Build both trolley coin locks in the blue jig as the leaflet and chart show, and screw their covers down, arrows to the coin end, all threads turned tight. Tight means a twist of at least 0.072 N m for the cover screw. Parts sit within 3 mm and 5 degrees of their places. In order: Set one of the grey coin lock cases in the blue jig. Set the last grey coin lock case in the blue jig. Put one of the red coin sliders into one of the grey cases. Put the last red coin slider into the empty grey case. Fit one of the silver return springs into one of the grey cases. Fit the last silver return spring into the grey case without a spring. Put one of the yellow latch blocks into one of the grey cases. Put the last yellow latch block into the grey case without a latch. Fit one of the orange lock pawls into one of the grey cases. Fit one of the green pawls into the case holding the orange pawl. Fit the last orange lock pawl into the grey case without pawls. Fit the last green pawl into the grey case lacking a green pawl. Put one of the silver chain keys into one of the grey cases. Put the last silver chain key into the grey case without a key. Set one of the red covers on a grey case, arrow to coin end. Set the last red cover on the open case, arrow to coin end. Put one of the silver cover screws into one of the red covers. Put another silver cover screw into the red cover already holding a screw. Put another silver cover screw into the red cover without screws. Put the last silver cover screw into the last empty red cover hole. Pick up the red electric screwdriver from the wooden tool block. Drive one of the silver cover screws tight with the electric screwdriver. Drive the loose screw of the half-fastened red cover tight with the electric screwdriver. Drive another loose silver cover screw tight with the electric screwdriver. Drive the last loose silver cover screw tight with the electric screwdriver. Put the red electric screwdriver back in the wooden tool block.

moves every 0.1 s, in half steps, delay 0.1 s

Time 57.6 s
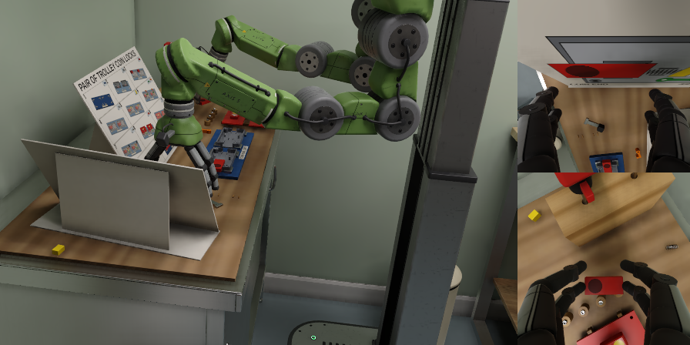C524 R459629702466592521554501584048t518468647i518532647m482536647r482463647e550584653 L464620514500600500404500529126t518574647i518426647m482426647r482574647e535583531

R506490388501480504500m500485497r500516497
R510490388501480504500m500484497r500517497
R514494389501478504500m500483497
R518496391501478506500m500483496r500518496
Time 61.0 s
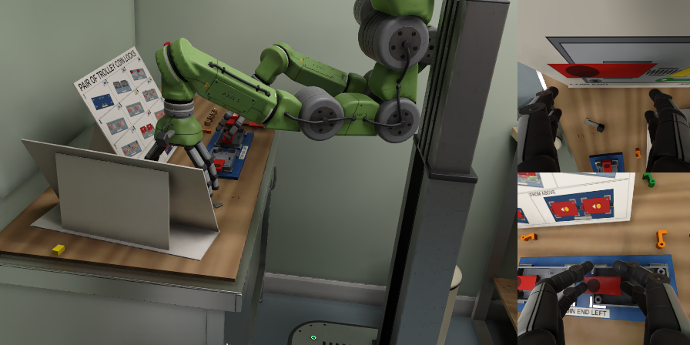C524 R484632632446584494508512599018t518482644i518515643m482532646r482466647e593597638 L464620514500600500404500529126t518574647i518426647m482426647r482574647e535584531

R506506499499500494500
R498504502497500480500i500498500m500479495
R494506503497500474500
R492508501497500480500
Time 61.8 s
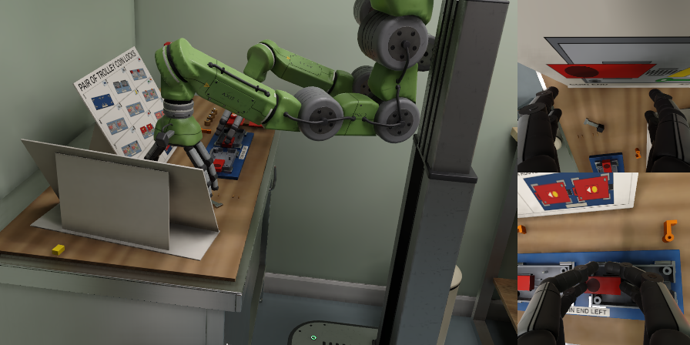C524 R483636632460591493510513599007t518486643i518509641m482532646r482466647e584595637 L464620514500600500404500529126t518574647i518426647m482426647r482574647e535584531

R502500502
hold
hold
hold
hold
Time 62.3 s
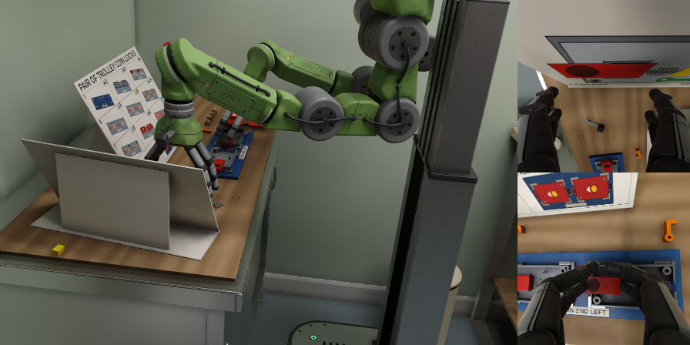C524 R483636632459591493510513599007t518486643i518509641m482532646r482466647e584595637 L464620514500600500404500529126t518574647i518426647m482426647r482574647e535584531

hold
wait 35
Rt500499500i500501500m500480495r500522494
Rt500491502i500511503m500489498r500513497
Rt500478503i500526505m500503500r500499499
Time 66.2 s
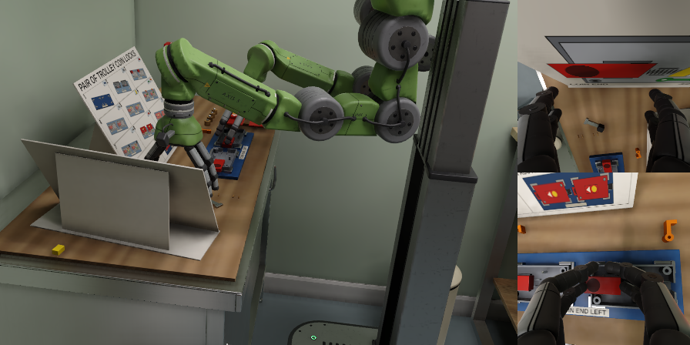C524 R483636632459591493510513599011t518484643i518511642m482532646r482466647e584595637 L464620514500600500404500529126t518574647i518426647m482426647r482574647e535584531

Rt500473504i500532505m500511501r500491500
Rt500479502i500525503m500513501r500490500
hold
Rm500508500r500496500
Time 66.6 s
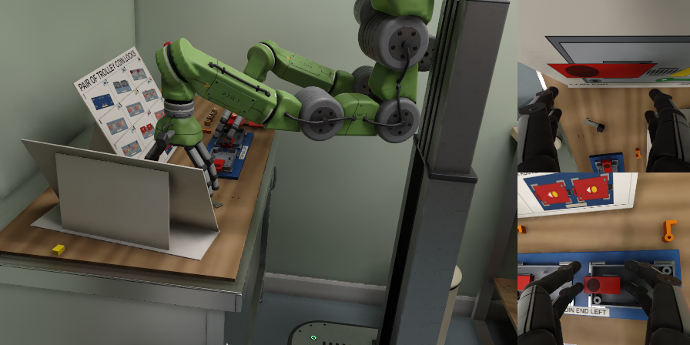C524 R483636632459591493510512599068t518457647i518541647m482541647r482457647e584595637 L464620514500600500404500529126t518574647i518426647m482426647r482574647e535584531

Rm500506500r500499500
hold
R502494502m500505500
R502484502e496504501
R500470500m500500499e492510499 Le498498500
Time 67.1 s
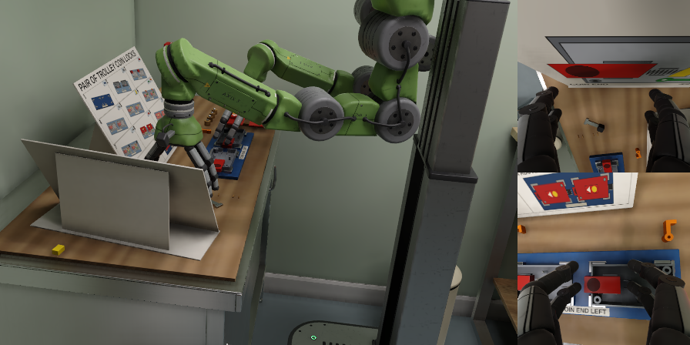C524 R483635632460591493510512599071t518456647i518543647m482546647r482456647e584595637 L464620514500600500404500529126t518574647i518426647m482426647r482574647e535584531

R502462500m500497500
R502460500
R502466500
R502480500
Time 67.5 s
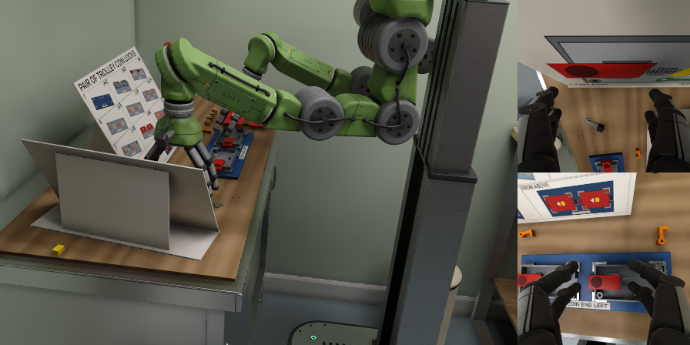C524 R483629632459591493510513599071t518456647i518543647m482545646r482456647e582595637 L464620514500600500404500529126t518574647i518426647m482426647r482574647e535583531

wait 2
R502500502
Ri500501500
Rt500494501i500507501m500506501r500494501
Rt500485502i500517502m500516502r500484502
